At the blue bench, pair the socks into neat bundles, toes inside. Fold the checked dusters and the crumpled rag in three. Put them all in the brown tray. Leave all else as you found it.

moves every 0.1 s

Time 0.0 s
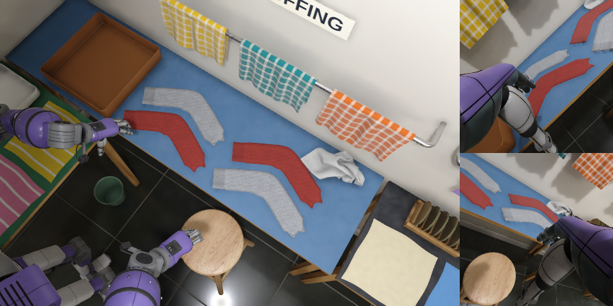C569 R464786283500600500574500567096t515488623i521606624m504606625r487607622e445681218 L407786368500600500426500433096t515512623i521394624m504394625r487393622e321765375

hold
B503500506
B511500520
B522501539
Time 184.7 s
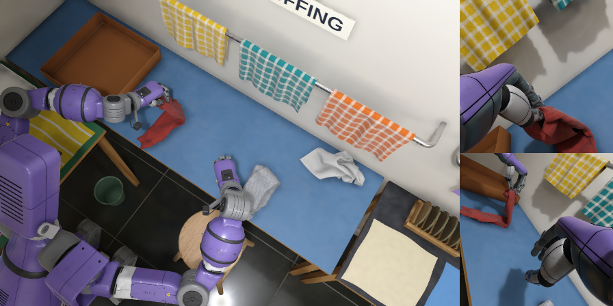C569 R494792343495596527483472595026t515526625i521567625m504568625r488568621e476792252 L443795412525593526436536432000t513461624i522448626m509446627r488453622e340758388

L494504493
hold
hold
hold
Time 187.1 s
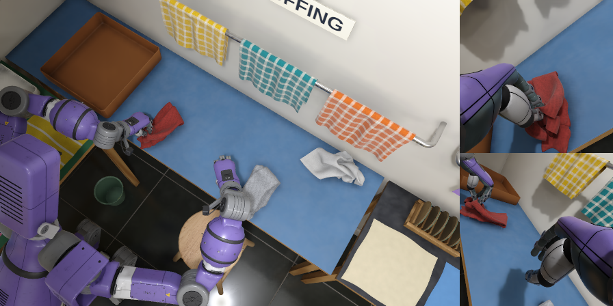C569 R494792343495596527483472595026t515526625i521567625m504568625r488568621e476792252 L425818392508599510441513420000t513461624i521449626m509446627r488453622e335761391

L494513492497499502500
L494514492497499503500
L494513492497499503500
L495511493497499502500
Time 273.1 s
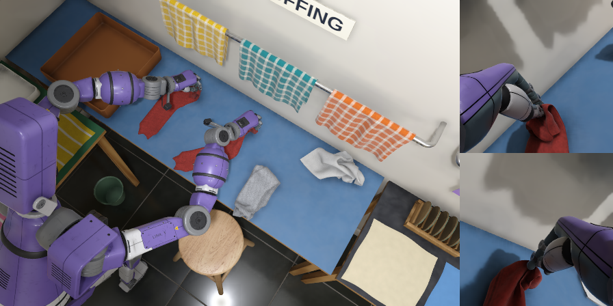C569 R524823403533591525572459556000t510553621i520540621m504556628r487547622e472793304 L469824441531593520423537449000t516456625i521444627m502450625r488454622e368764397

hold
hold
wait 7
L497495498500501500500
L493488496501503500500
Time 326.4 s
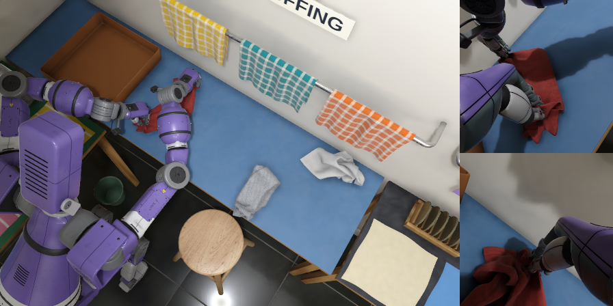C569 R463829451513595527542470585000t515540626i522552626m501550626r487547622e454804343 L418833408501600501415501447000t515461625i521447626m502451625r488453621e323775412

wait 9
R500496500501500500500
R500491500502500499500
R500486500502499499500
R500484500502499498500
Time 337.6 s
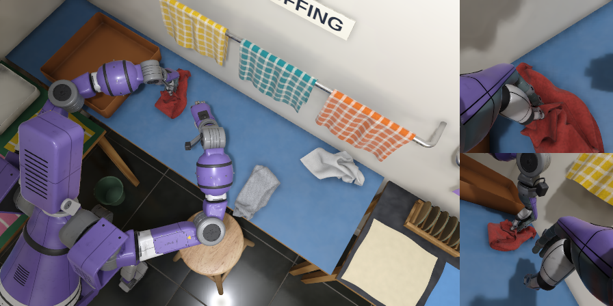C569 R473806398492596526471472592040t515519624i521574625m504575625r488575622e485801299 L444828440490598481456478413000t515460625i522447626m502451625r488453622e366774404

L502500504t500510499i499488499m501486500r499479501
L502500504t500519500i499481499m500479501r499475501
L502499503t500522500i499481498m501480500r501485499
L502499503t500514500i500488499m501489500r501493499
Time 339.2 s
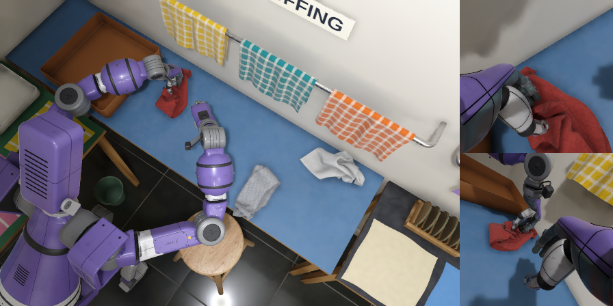C569 R473806398492596526471472592040t515519624i521574625m504575625r488575622e485801299 L446827444490598481456478413037t515479624i521428625m504428626r487427622e371776401

L501480501504502498500
L500479499505502497500
L499484496506502497500e484487505
L497490490506503497500e479485506
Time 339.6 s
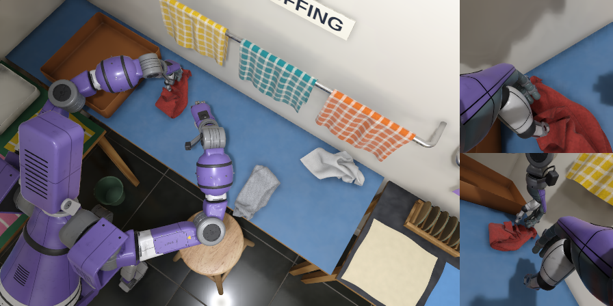C569 R473806398492596526471472592040t515519624i521574625m504575625r488575622e485801299 L447819444494599489453487413044t515483624i521424625m504424626r487423622e367771403

L494495481506504496500e473488510
L491496474507504496500e469488509
R500501500499500500500 L490499473506504496500
L491498474506504496500
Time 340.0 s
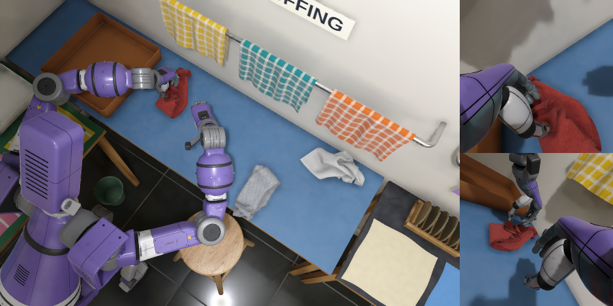C569 R473806398492596526471472592040t515519624i521574625m504575625r488575622e485801299 L444818437498600498448497414044t515483624i521424625m504424626r487423622e356766406

L491502476506505496500
L491506477506505496500
L492509479505504497500
L494509482504504497500
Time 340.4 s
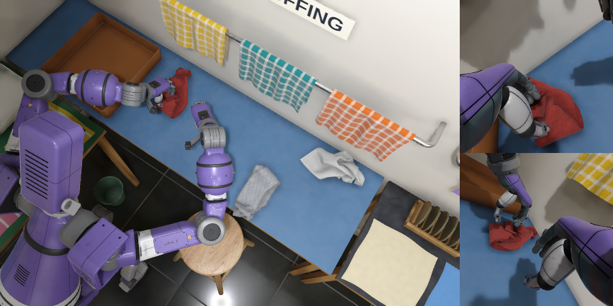C569 R474806398492596526471473592040t515519624i521574625m504575625r488575622e485801299 L441819427505600507443508418044t515483624i521424625m504424626r487423622e348765408

L495509486503503498500e492501502
L496508490502502498500e494499501
L498504495501501499500
L499502498
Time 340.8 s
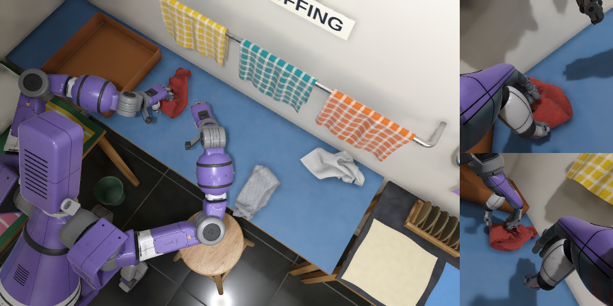C569 R473806398492596526471473592040t515519624i521574625m504575625r488575622e485800299 L439822422509599511440514421044t515483624i521424625m504424626r487423622e345765409

hold
hold
L500505500
L500511499
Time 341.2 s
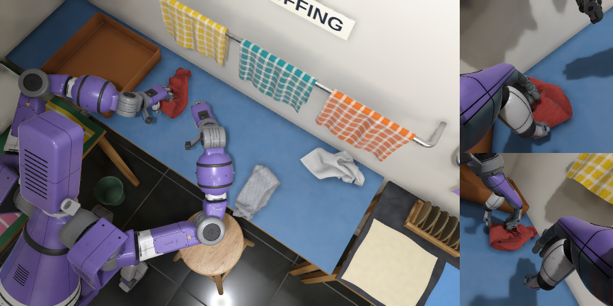C569 R474806398492596526471473592040t515519624i521574625m504575625r488575622e485800299 L439823422508599511440514421044t515483624i521424625m504424626r487423622e345766409

L500515498
L500515499
L499515499
L500513499
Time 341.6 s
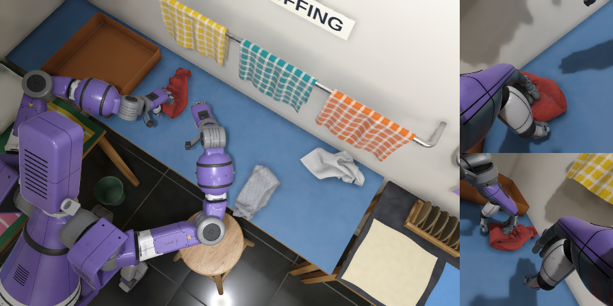C569 R474806398492596526471473592040t515519624i521574625m504575625r488575622e485800299 L439829421508599511440514421044t515483624i521424625m504424626r487423622e346769409

L500509499
hold
hold
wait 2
L500501500
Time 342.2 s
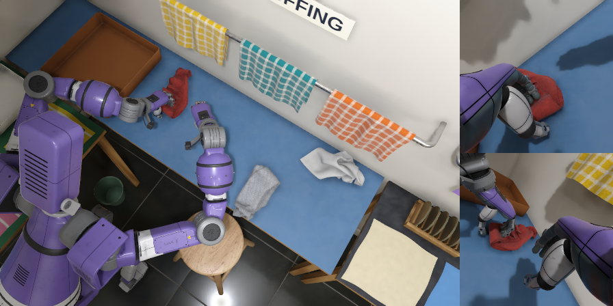C569 R474806398492596526471473592040t515519624i521574625m504575625r488575622e485800299 L439831421508599511440513421044t515483624i521424625m504424626r487423622e346770410

L500503500
L500504501
L500504501
L500504500
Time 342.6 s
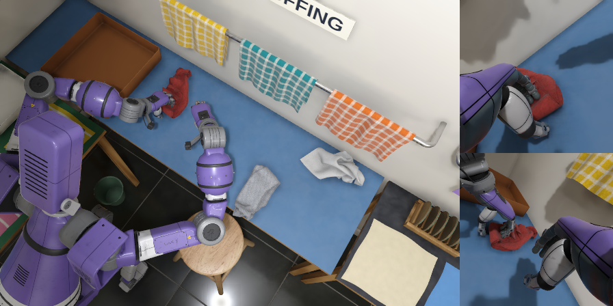C569 R474806398492596526471473592040t515519624i521574625m504575625r488575622e485800299 L439832421508599511440514421044t515483624i521424625m504424625r487423622e346771410

L500504500
L501504501
L501504501
Lm500499500
Lt500499500
hold
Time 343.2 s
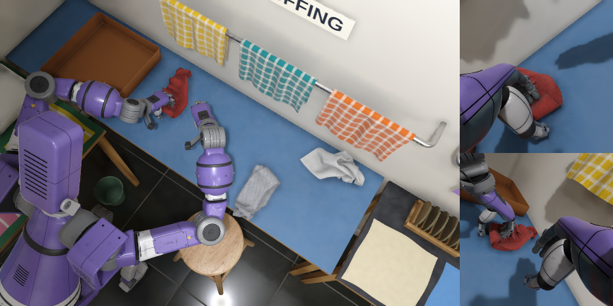C569 R473806398492596526471473592040t515519624i521574625m504575625r488575622e485800299 L439833421508599511440514421045t515484624i521424625m504424625r487423622e347772410

hold
Lt500495500i500505500m500504500r500505500
L501504502
L502504503m500504500r500505500
L502504503t500496500i500505500m500504500r500506500
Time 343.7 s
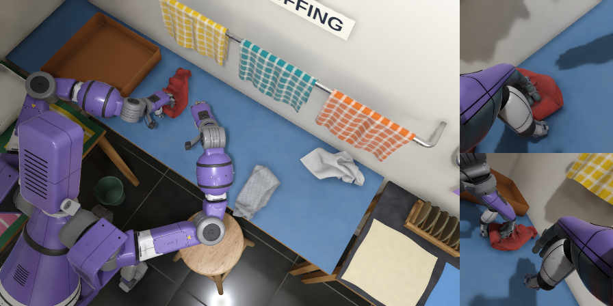C569 R473806398492596526471473592040t515519624i521574625m504575625r488575622e485800299 L439833422508599511440514421037t515480624i521428625m504428625r487429622e347772410

L502504502t500496500i500504500m500504500r500506500
L502503503t500496500i500504500m500504501r500506500
L502503503t500496500i500505500m500503501r500506500
L502503502t500496500m500503501r500506500
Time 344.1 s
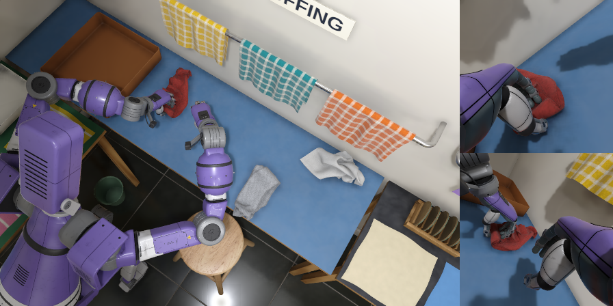C569 R474806398492596526471473592040t515519624i521574625m504575625r488575622e485800299 L440833423509599511440514421027t515476624i521434625m504434625r487436622e348772410

L502504502t500496500i500504500m500504500r500506500
L502504502t500496500i500504500m500504501r500506500
L502504503t500495500i500504500m500503501r500506500
L502504503t500495500i500504500m500503501r500506500
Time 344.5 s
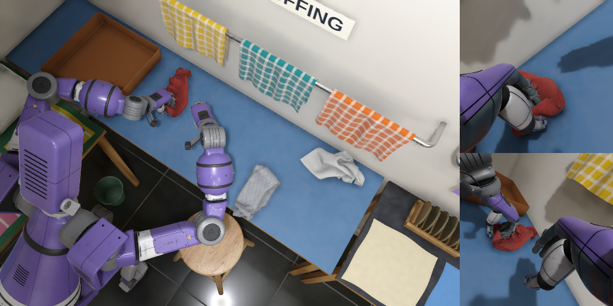C569 R473806398492596526471473592040t515519624i521574625m504575625r488575622e485800299 L441833424509599511440514421017t515471624i521439625m504439624r487444622e348772410

L502504502t500495500i500504500m500504501r500506500
L502504502t500495500i500504500m500503501r500506499
L501504502t500495500i500504501m500503501r500506499
L501504502t500494500i500504501m500504501r500505500
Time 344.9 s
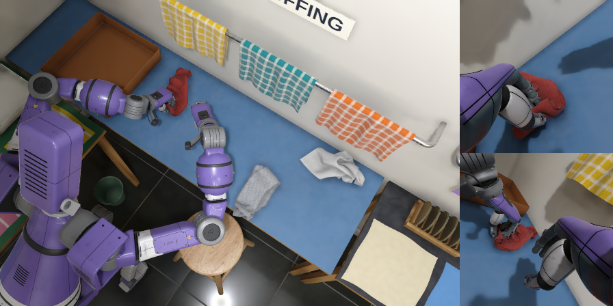C569 R473806398492596526471473592040t515519624i521574625m504575625r488575622e485800299 L442833425509599511440514421009t515467625i521444626m504444625r487451622e349773410

L501504502t500493500i500505500m500504501
Lt500492499i500506499m500504500
Li500506499m500505500
L500505500t500496499i500506499m500501500
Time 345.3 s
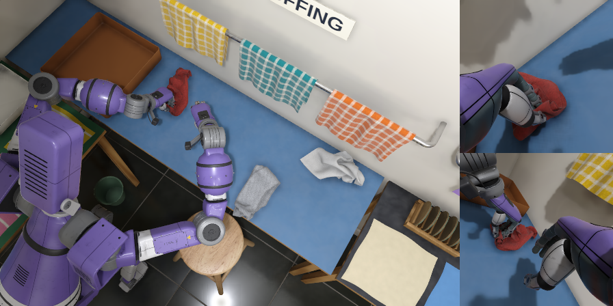C569 R473806398492596526471473592040t515519624i521574625m504575625r488575622e485800299 L442832426509599511440514421005t515467626i521447626m504447625r487453622e349773410

Lt500488497m500502499
Lt502472490i499513494m501506496
Lt504460481i498520490m501510495
L500500500500500500500t505456477i497523488m501511494
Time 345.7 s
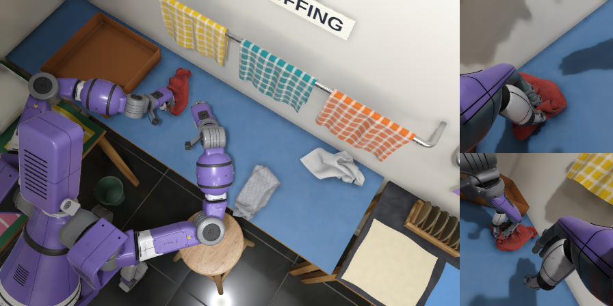C569 R473806398492596526471473592040t515519624i521574625m504575625r488575622e485800299 L442832426509599511440514421002t516465625i521448626m504448625r487453622e349773410

L500498500
L499497500501500500500t505458478m500511495
L499492500501500499500
L498486501502499499500
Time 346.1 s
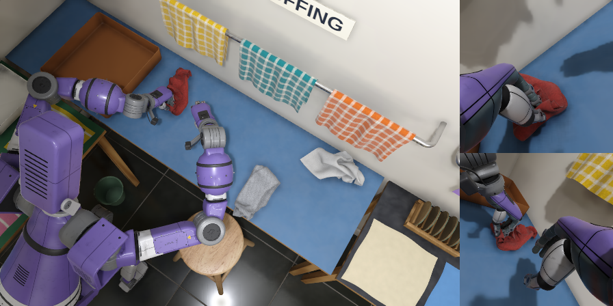C569 R474806398492596526471473592040t515519624i521574625m504575625r488575622e485800299 L442830426510599512440516421001t515464625i521448626m503448625r487453622e348772410

L498483501502499498500t505457478i497525488
L499482501502499498500
L499482502502499499500
L499483503502499499500i497526487m503512494
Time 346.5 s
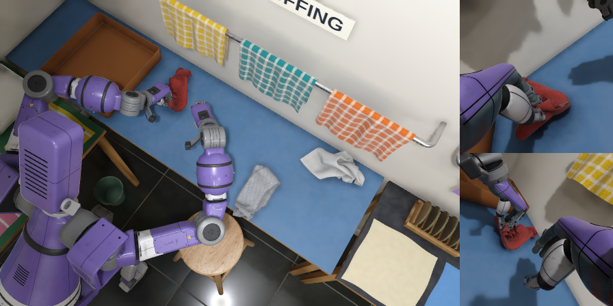C569 R474806398492596526471473592040t515519624i521574625m504575625r488575622e485800299 L441822427511598516442519421001t516464626i522447626m502448625r487453622e347769409

L498483504502499499500e497490498
L498483504502498499500e497490498
L498484505t504457477e497491498
L498486505501499499500
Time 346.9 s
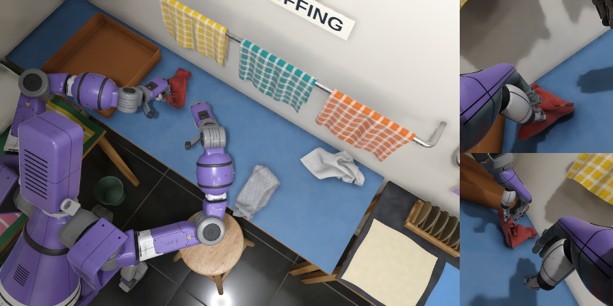C569 R474805398492596526471473592040t515519624i521574625m504575625r488575622e485800299 L441816428512598518444522420001t517464626i521447626m509448625r487453622e346766409

L498490504501499499500
L499492503501499499500
L500495502
L500498501
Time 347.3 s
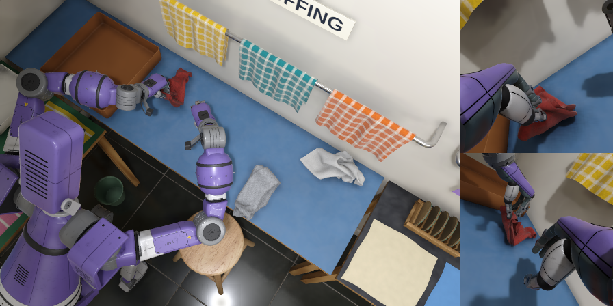C569 R474806398492596526471473592040t515519624i521574625m504575625r488575622e485800299 L440813430513597519445523420001t517464626i521447626m509448625r487453622e345764408

hold
hold
hold
hold
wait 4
